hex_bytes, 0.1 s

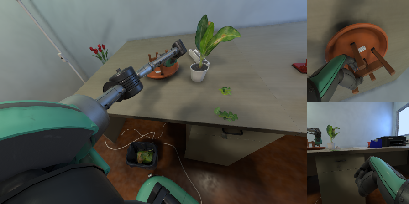R 333 501 -38, -31 57 76, 60 -51 62, 0, tips 21 44 81, 18 47 124, 7 44 75, -10 40 66, -22 39 60. L 18 329 710, -34 4 94, -1 -100 4, 19, tips 15 -31 124, 24 -64 125, 7 -64 125, -10 -43 56, -22 -42 51. Base. Head 38 36. Camera 1180, -12 73 67, 99 16 0

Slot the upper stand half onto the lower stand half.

800800800800800800FFF8008008008008008008008008008008008008008008008087E2807800800800F4E800800800800800800800800800800800800800800800800800800800800
